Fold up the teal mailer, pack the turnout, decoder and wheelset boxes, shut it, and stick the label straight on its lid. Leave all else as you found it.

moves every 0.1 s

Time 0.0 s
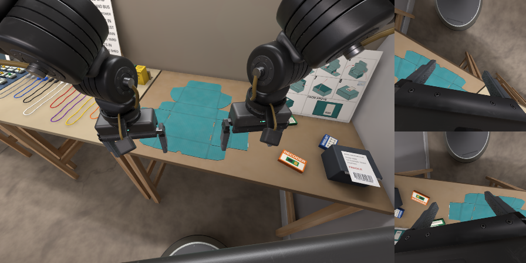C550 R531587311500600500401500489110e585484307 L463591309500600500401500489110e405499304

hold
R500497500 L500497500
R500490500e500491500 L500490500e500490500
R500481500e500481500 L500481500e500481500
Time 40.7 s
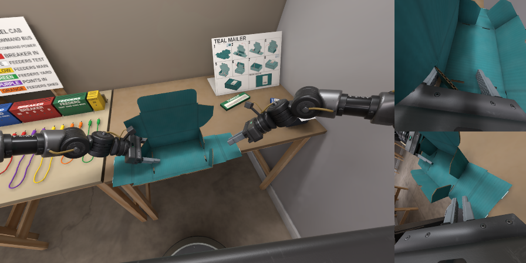C550 R532634349429570497538543582012e627561314 L457650346577560523525505403078e367568296

R518506501489517500500
R518505501490517500500
R519505501490517500497
R518506501490516500500
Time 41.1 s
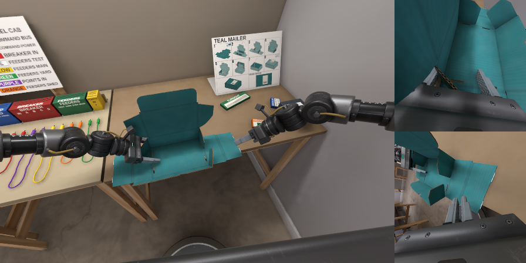C550 R539636349429570503554552567008e632561309 L457649346577560523525505403078e367568296

R518506501489516500500
R517505501490517500500
R516505501490517500492
R514505501490517500500
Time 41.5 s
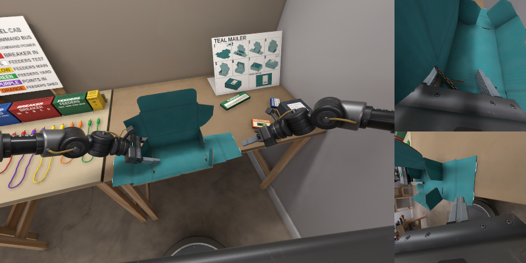C550 R546638349430571509567560544000e637562303 L457649346577560523525505403078e367568296

R511505502490516500500
R512509501490515500500
R513516499492512500500
R509531497495507500500
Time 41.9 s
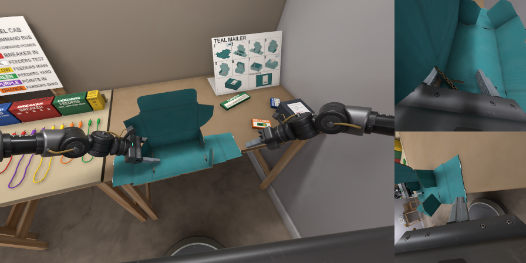C550 R552642349432572514573565521000e639564300 L457649346577560523525505403078e367568296

R504542495
R499533496e494513504
hold
hold
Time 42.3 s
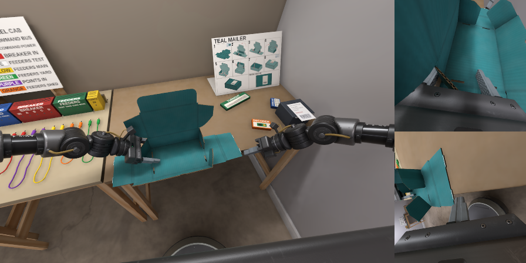C550 R552653347432572514573565519000e637569301 L457649346577560523525505403078e367568296

hold
hold
hold
R493508499500500499500
R487512497
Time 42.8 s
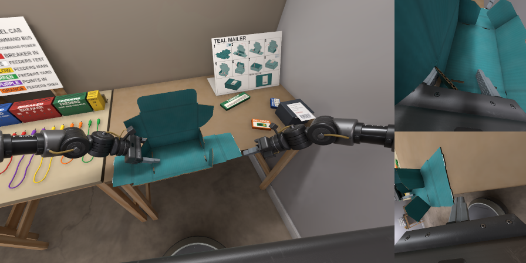C550 R550655347433573514574564519000e637569301 L457649347577560523525505403078e367568296

R486500497
R490480499
R491468500
R487466500
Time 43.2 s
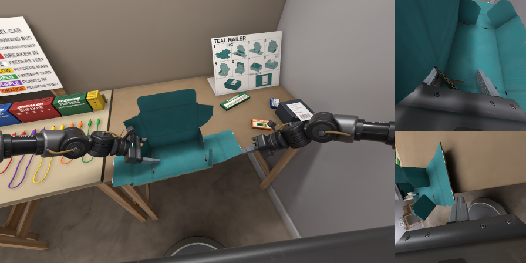C550 R547648346433573514574564519000e637568302 L457649346577560523525505403078e367568296

R483467501
R482469502500500500500
R479471502
R476472502
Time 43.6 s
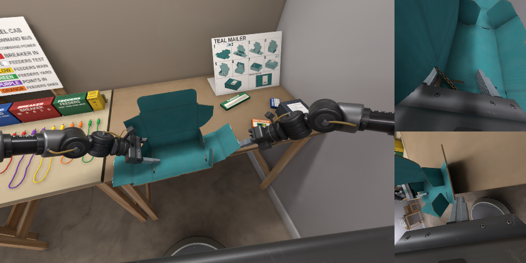C550 R540636346434573515575564519000e636563304 L457649347577560523525505403078e367568296

R473475501e489489515
R472476500501500501500e488489515
R471479497502501501500
R471480495503503500510
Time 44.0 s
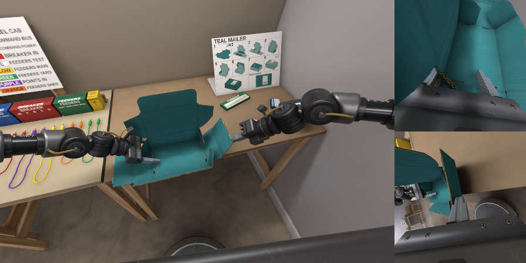C550 R529627345433572517574564520000e632559309 L457650346577560523525505403078e367568296

R470484493503503499500
R469488492504503498530
R468494491505502497500
R470498491505502496500
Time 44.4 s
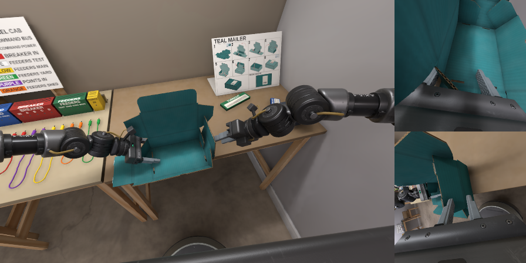C550 R519623342436573523577561520030e624558317 L457650346577560523525505403078e367568296

R480500494503502497500
hold
hold
hold
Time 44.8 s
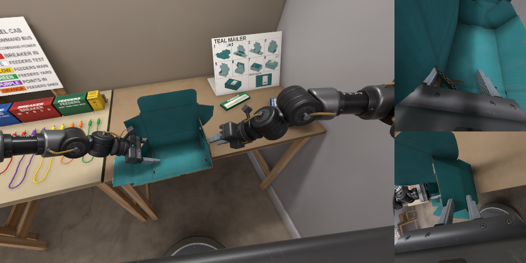C550 R514622341438574526578559520030e619558321 L457650346577560523525505403078e367568296

R500503498493503503513
R499506495486507505525
R500508493482509506500e504502497
R501508493482510506538
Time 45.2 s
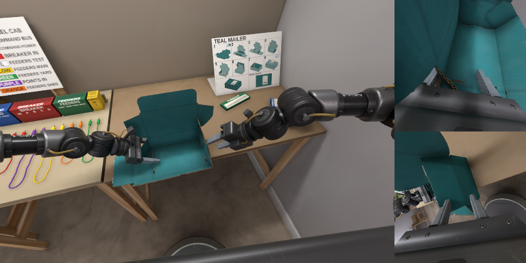C550 R514625338435574519575566502052e620559320 L457650346577560523525505403078e367568296

R501507493483510506500
R501507493483510506522
R500507493482509507500
R500507493482509507512
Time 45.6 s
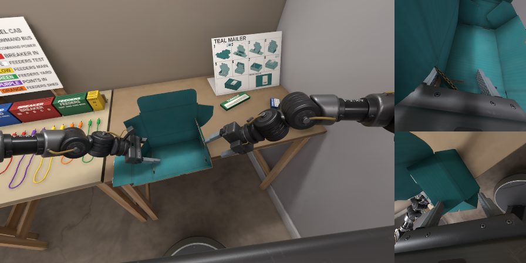C550 R515627335430571510568570476088e622562318 L457650346577560523525505403078e367568296

R500507494482509506500
R499506494483510506510
R497507493484511507500
R494508491486512508504
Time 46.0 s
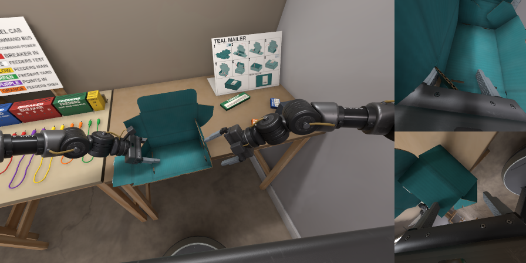C550 R514629332425566505556567452108e625566315 L457650346577560523525505403078e367568296

R490508491490513510500
R487506492492515511497
R487504494495515513500
R487503498498514513486
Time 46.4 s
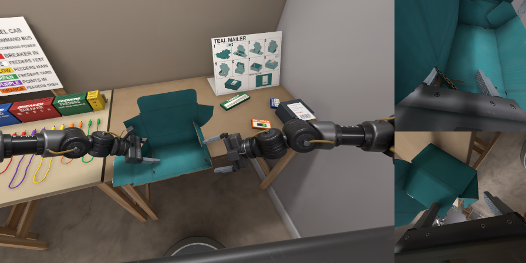C550 R510631330417554515533569436098e627576310 L457650346577560523525505403078e367568296

R489503504505509511500
R490503509510503507491
R490503513511497502500e493507504
R489505512509494496496
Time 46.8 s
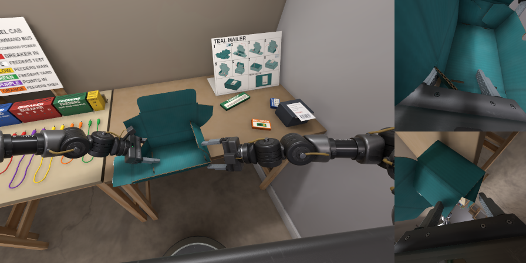C550 R507632332413545523525578442085e627584307 L457650347577560523525505403079e367568296

R489506510503493489500
R490508506498493484496
R492510505493494482500
R494512504491494481497
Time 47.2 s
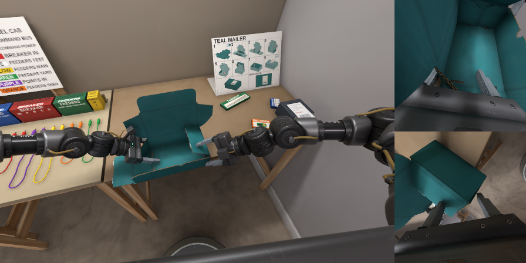C550 R503635334422561513545569444074e619577317 L457649347577560523525505403078e367568296

R495513503490494481500
R498512503490494482500
R499509503493496488500
hold
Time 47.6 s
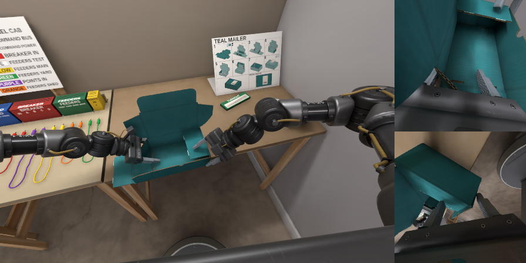C550 R503638334434576501560553440074e608569326 L457649346577560523525505403078e368568296

R501503502499500498500
R501502502
hold
R501501502500499498509
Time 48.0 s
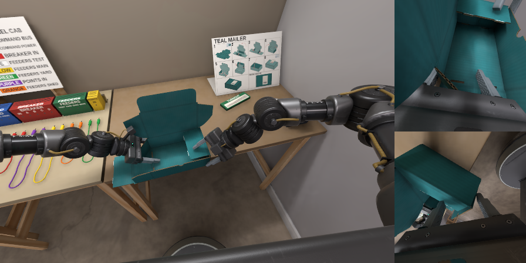C550 R502638335435576501561552440074e607569327 L457649346577560523525505403078e367568296

R504501503501495493500
R508501504503491488518
R509501504504488484500
R509501504504488484500e473472515
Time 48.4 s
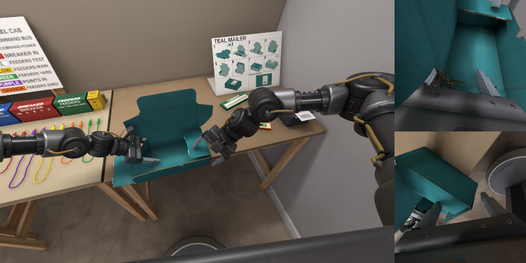C550 R505638335448585497575544451093e602563330 L457649346577560523525505403078e367568296

R506501505507488486500
R504502507510488490493
R502503508513488494500
R499503510515488497487
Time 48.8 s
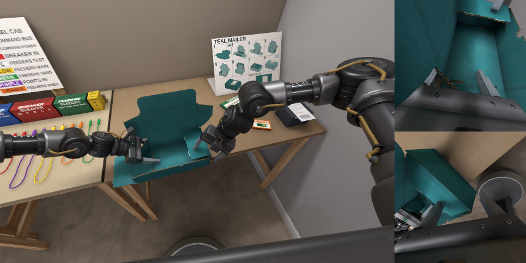C550 R507639338458591501586540468086e594556334 L457650347577560523525505403078e368568296

R498503511517488498500
R496503512517488499493
R495504512517489500500
R494505513517489501493
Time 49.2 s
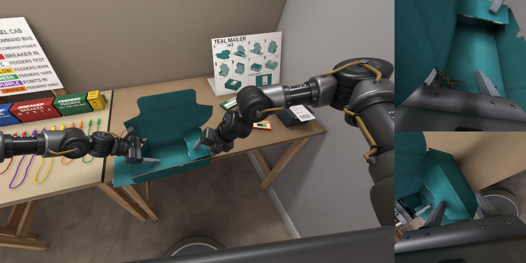C550 R506640341458590515590543492073e593557335 L457650347577560523525505403078e368568296

R493506515518490501500
R493506515518490501491e502511499
R493507514517491500500e500512499
R495507514515492498487e497509500
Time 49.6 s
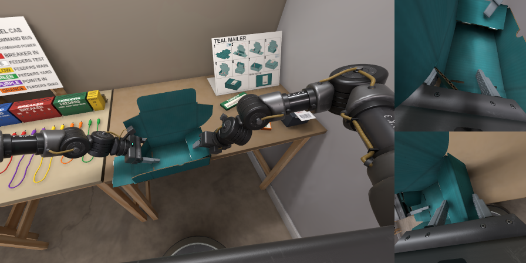C550 R503641347454583531589543517052e594560334 L457649347577560523525505403078e367568296

R497508516512495491500
R496509517508497485490
R499510517506499481485
R500508515505500481490
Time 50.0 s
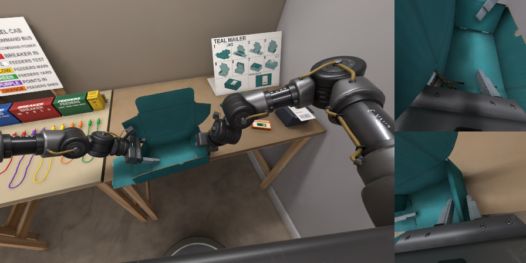C550 R503644352470587538594522525028e582557337 L457649347576560523525505403078e367568296

R501506513505501483491
R503504510504501486486
R503501508503501491500
R504501506502501495490
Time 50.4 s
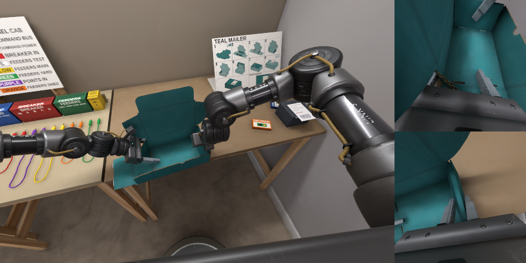C550 R503644355483589542596506526022e569553340 L457649347576560524526505403079e368568296

R505500505502501496490
R506500504502501496490
R505499504501502495490
R505499504501502495490
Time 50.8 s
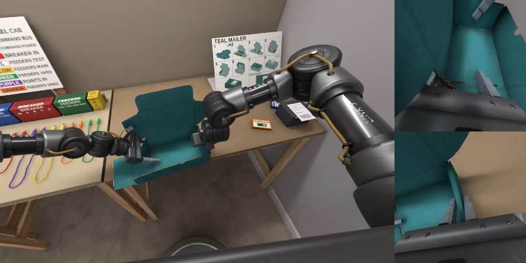C550 R504644355485589543596504527017e567553339 L457649347576560524526505403079e368568296

R504500504501502495491
R504501504501502496492
R503501503500502498493
R502501503500502498494
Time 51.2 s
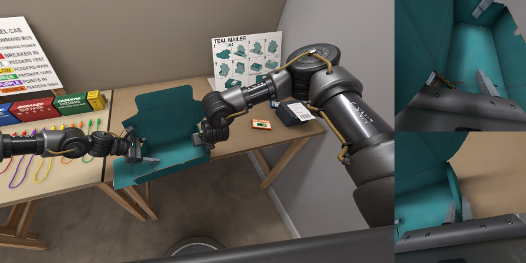C550 R505644355486589544596501527010e566552340 L457649347576560524526505403079e367568296

R501501503500503498495
R501501503500503498495
R501501503499503499495
hold
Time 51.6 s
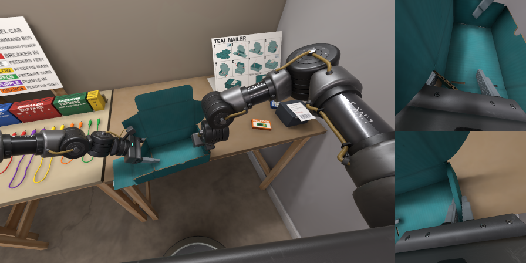C550 R505644355486589544596501528010e566552340 L457649347576560524526505403079e367568296

hold
L490497495498495501520
L479485491495491500526
L467473489496492500500
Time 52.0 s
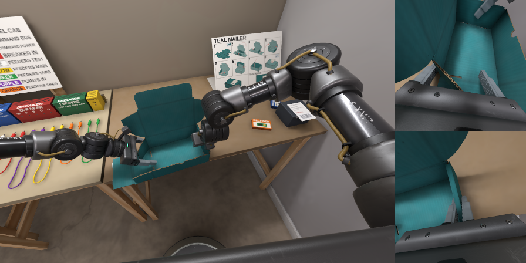C550 R504643355486589543596502528010e566552339 L453648344575561526531501405093e364566292

L460469490498496500517
L457471490
L459473490500501501500
L470478485498505506500
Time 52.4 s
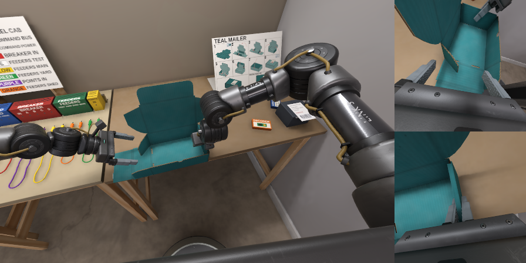C550 R505644355488589544597500525009e565552339 L436635340573562527534500406110e354557280

L484483477497508510500
L502491467497508509500
L515503462498505505500
L519523472
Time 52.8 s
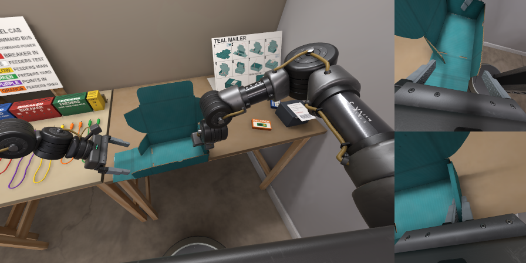C550 R505644355488589544597500525009e565551339 L437633327569570519526500403110e350551276

L516538490499501501491
L509532511
L503515524500500500474
L501503525
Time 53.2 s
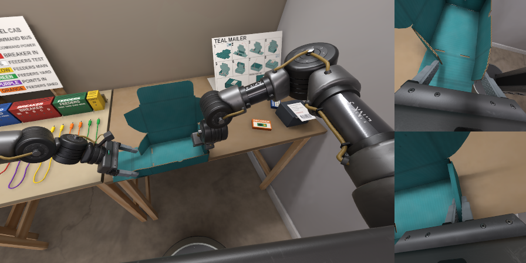C550 R505644355488589544597500525009e565551339 L440643331569571518525500403089e355558281

L502501518500500500471
L505501513
L508502512501500500490
R500501499500498500500 L515502511
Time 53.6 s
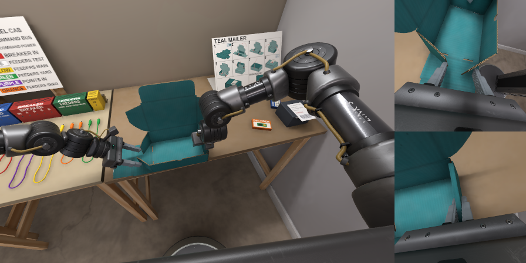C550 R505644356489589544597500523009e564551339 L442643336569571517525500403060e358558286

L521502510
L528501510500499500500
L530501510
L532501511500499500503
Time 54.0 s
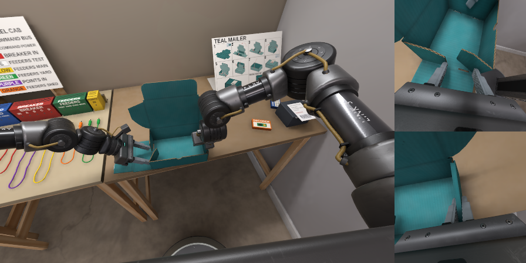C550 R506644356491589544598499522010e564551339 L452644340569571517525499403059e363560292

L530501511501499500520
L523501507
L514501503500500500532
L508500502500500500500
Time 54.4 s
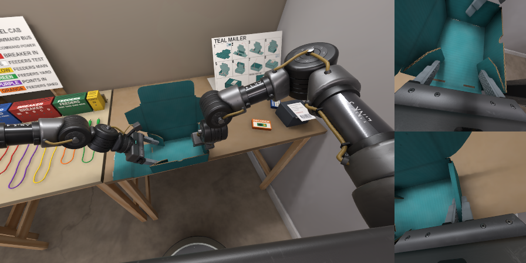C550 R505644355489589544597500525009e565551339 L460645342568571518525500403097e368562298

L505500502
hold
L502500500
hold
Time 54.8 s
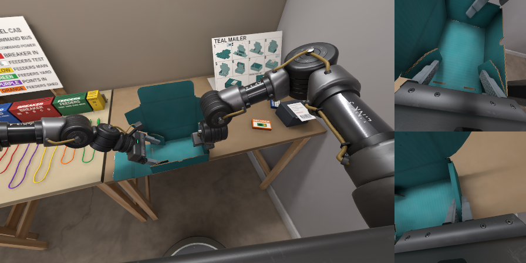C550 R505644355489589544597500525009e565551339 L461645342568571518526500403097e370562299

hold
hold
L496497499500500500490
L492494498500500500490
L489491497500500500490
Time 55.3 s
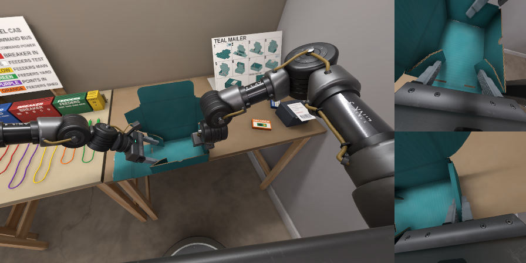C550 R505644355488589544597500526009e565551339 L459643342568571518526500403083e368562298

L489491496499499500461
L481488491496494499500
L473485486492488498490
L467483483489485497480e473488469
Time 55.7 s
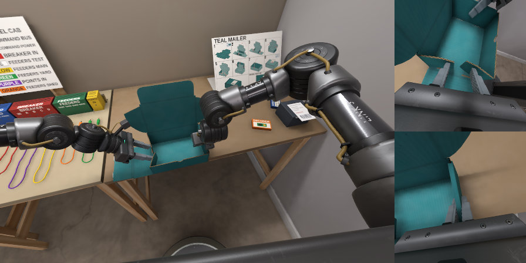C550 R505644355488589544597500526009e565551339 L451638338567571520536493407048e362559291

L467483482488484497474e474487467
L466486482488484497500e476489466
L466490481489484497464e476492462
L472494485490484496500e481496467
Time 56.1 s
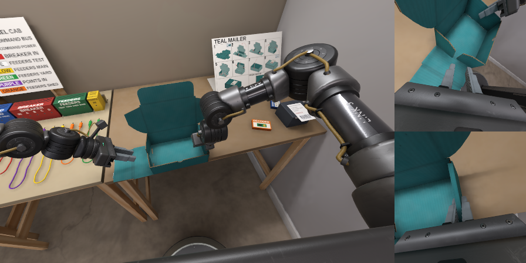C550 R505644355488589544597500526009e565552339 L437633331566571524554477419020e352554278

L480499489490484496491e487501476
L486501493490483495500e490504479
L487503493490483495497e491505480
L485504492491483495500e491503479
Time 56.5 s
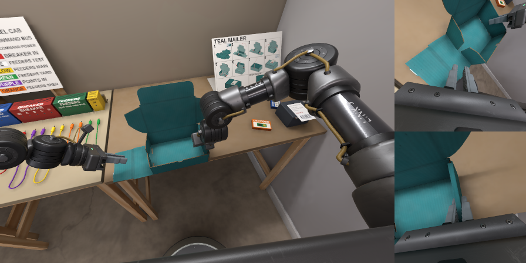C550 R505644355488589544597500526009e565552339 L431634328564571530569463438014e347556268

L484506491491484495500e492504480
L484505491491483494500e492502479
L484505491491483495495
L483505491491483495500
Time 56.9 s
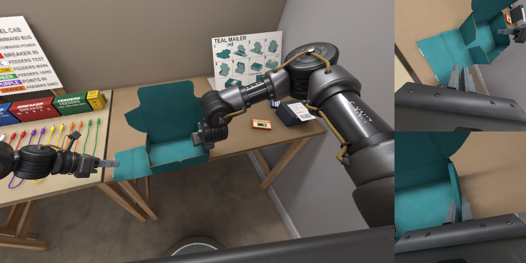C550 R505643355488589544597500526009e565551339 L426635324562570535577453457008e344556260

L484505491491483495500
L484505491491483495500
L484505492491483495500
L484505492491483495500
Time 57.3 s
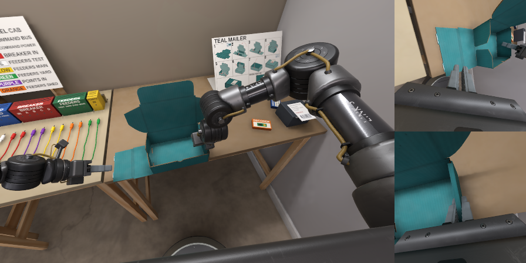C550 R505643355488589544597500525009e565551339 L418637321558571541581443486008e342557252

L486505492491484495492
L488504493491484495500
L490505493491484495500
L490510491492485496500
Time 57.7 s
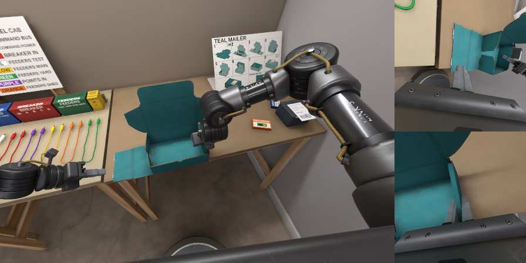C550 R505643355488589544597500525009e565551339 L414639318553572544577437511000e341557246

L490518487494488497500
L497532482497493498500
L504540481499498499500
L506530486
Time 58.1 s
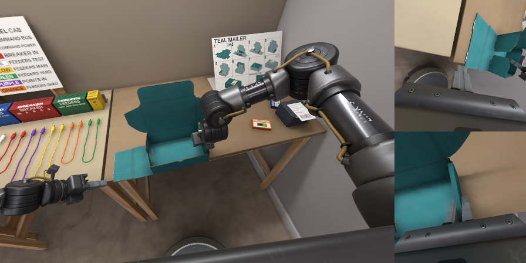C550 R505643355488589544597500525009e565551339 L413652311551573545574436520000e341561245

L503513494
hold
hold
hold
L508507503
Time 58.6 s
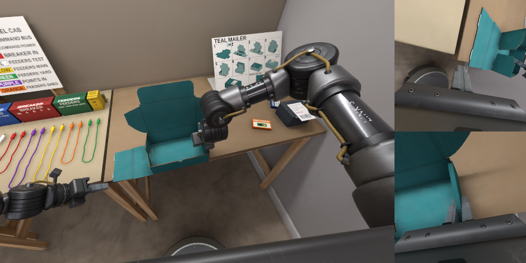C550 R505643355488589544597500526009e565551339 L413653310551573546574436519000e341563246

L514511505
L515500505
L510481503
L507469505
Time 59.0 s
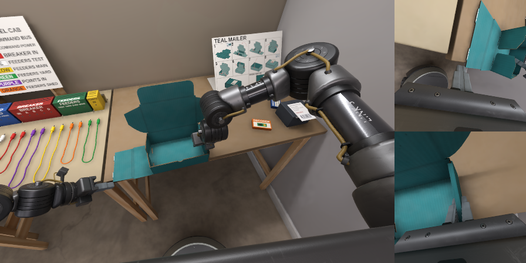C550 R505643355488589544597500526009e565551339 L418654312551573545574436519000e342564249

L508468508
L509470514
L509473519
L511474520
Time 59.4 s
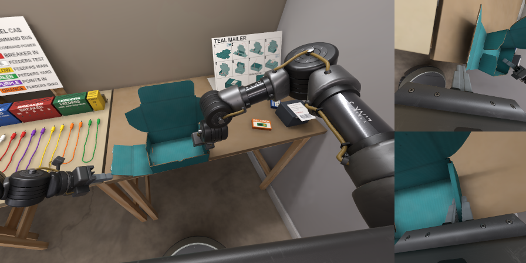C550 R505643355489589544597500525009e565551339 L421641316551573546574436519000e342560250

L513475519
L517475517
L521476516
L524478516501499500500
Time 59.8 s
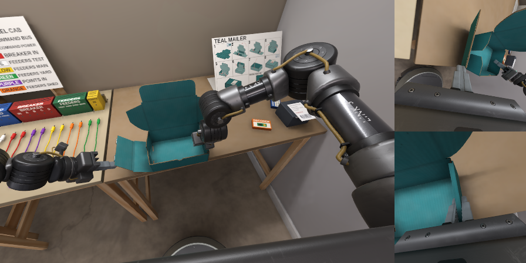C550 R506644356490589544597499523009e564551339 L426631323551573545574436519000e343557257

L524480517502498500500
L524482517502497501500
L524484518502497502500
L524486520502498503500e518488539
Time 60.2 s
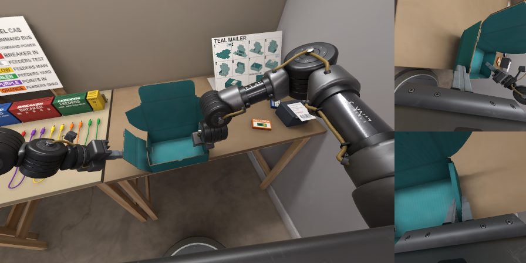C550 R505643356489589544597500525009e565551339 L436624329549572549574436520000e348554269

L523490520502498504517e521486540
L522494521502498505500
L520499519502498504530
L516503517502498503500
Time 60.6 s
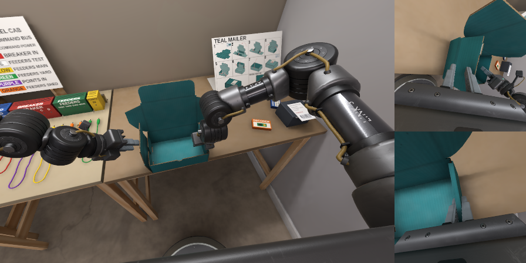C550 R505644355489589544597500525009e565551339 L444621337543574552578440520030e356550284

L511506513501498503515
L507507511
L506508510501499502511
L509511512
